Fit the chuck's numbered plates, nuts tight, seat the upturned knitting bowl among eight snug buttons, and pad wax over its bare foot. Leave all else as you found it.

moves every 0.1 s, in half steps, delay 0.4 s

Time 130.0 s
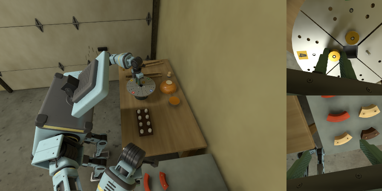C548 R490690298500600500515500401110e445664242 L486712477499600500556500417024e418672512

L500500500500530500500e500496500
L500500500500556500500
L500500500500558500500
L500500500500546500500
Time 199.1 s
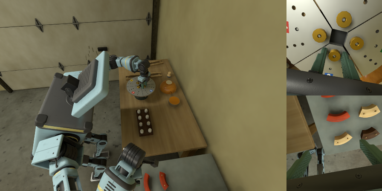C548 R489690298500600500515500401110e445664242 L500712466500600500551500586032e433673503

L500500500500392500467
L500500500500430500500
L500500500500478500500
L500500500500540500500
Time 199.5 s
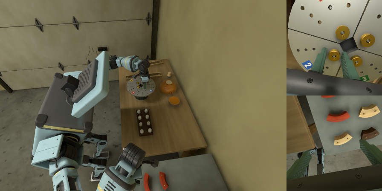C548 R489690298500600500515500401110e445664242 L500712466500600500468500595032e433673503

L500500500500588500500
L500500500500608500500e502498498
L500500500500612500500
L500500500500612500500
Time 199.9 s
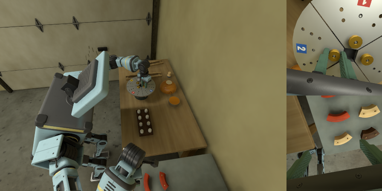C548 R489690298500600500515500401110e445664242 L500712466500600500425500566024e433672503

L500500500500610500500e500498500
L500500500500612500500
L500500500500612498500
L500500500500612498500
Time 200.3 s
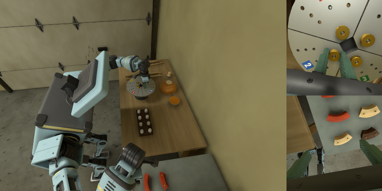C548 R489690299500600500515500401110e445664242 L500712466500600500489500599024e433673503

L500500498500612500500e502498498
L500500498500612500500
L498500498500612500500
L498500498500612500500e500498500
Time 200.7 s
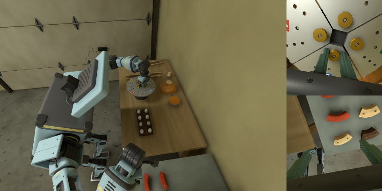C548 R490690298500600500515500401110e445664242 L500712466500600500566501575024e433673502

L498500498500612498500
L498500500500610498500
L498502500500606500500
L498502500500586500500e500496500
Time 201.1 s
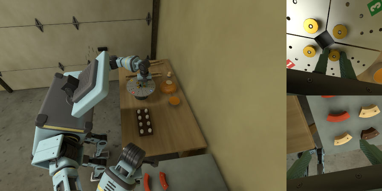C548 R490690299500600500515500401110e445664242 L500712466499600500600501501024e433673502

L500502502500558500500
L500500502500534500500
L500500500500518500500
L500500500500510500500
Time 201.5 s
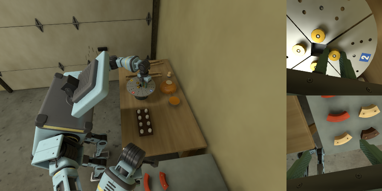C548 R490690298500600500515500401110e445664242 L500712466500600500570500429025e433674502

hold
hold
L500500500500528500500
L500500500500554500500
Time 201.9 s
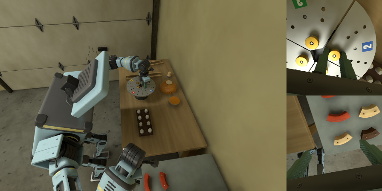C548 R490690298500600500515500401110e445664242 L500712466500600500547500411024e433673502

L500500500500554500500
L500500500500546500500
L500500500500534500500
L500500500500522500500
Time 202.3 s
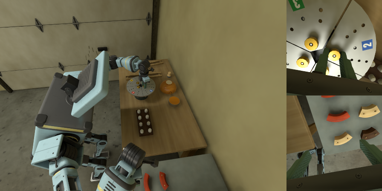C548 R489690298500600500515500401110e445664242 L500712466499600500537500407024e433673502

hold
hold
L500500500500502500515
hold
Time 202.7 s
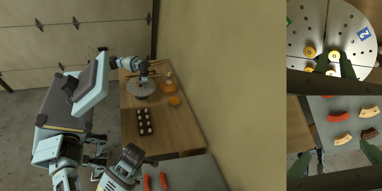C548 R489690298500600500515500401110e445664242 L500712466499600500506500400025e433674502

hold
hold
hold
hold
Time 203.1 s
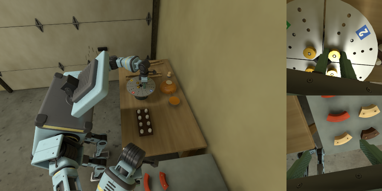C548 R489690298500600500515500401110e445664242 L500712466499600500502500400028e434674502

L499478496
L498458486e505478495
L497460453e517474484
L496478418500500500500e531482472
L496492398e536476465
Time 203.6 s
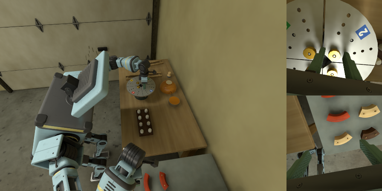C548 R489690298500600500515500401110e445664242 L500712466499600500502500400039e434674502

L496500392e539476459
L494500394
L494502394
L494506394
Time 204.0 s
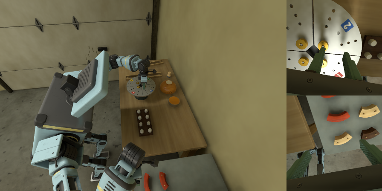C548 R489690299500600500515500401110e445664242 L499705456500600500502500400039e437669499

L494514392
L496522396e540502437
L495530400e536500437
L495536402
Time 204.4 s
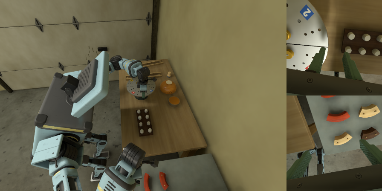C548 R489690298500600500515500401110e445664242 L498705433499600500502500400039e446666489

L495540402
L495542400
L495542402
L494542406
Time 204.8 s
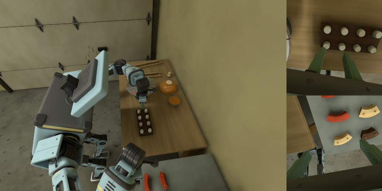C548 R490690298500600500515500401110e445663242 L496709410499600501502501400039e455666475

L495542414e515516431
L498542437e511514445
L498538461
L498524484
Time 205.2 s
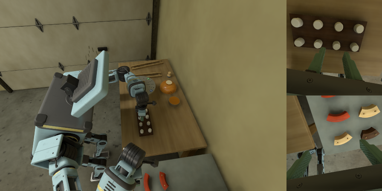C548 R490690298500600500515500401110e445664242 L495718389499600501502501400039e462671458

hold
hold
hold
L502522500
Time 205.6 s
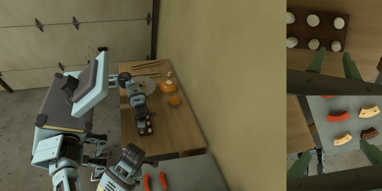C548 R489690298500600500515500401110e445664242 L494727375499600501502501400039e465675446

L502544500
L502550500
L502540500
L500524500
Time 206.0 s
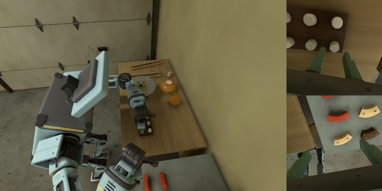C548 R489690298500600500515500401110e445664242 L494728374500600500502500400039e465675446

hold
hold
L500500500500500498460
hold
